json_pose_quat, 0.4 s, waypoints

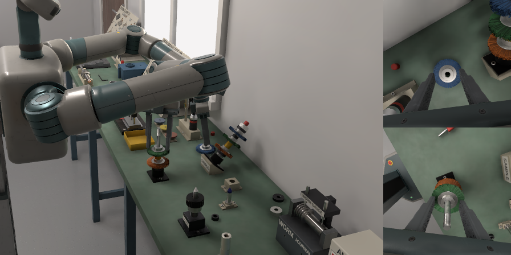R 442 -18 978, -8 -15 -99, 87 -49 0, 56. L 689 118 905, 17 -6 -98, -34 -94 0, 56. Base. Camera -14 -1385 1730, 35 83 -43, 93 -37 5
{"right": {"position": [0.442, -0.018, 0.978], "rotation": [0.043, 0.861, 0.501, -0.075], "gripper": 0.056}, "left": {"position": [0.689, 0.118, 0.905], "rotation": [0.015, 0.981, -0.171, 0.088], "gripper": 0.056}, "base": [0.000, 0.000, 0.000]}

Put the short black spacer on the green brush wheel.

{"right": {"position": [0.439, -0.115, 0.994], "rotation": [0.038, 0.898, 0.432, -0.078]}, "left": {"rotation": [0.014, 0.981, -0.171, 0.088]}}
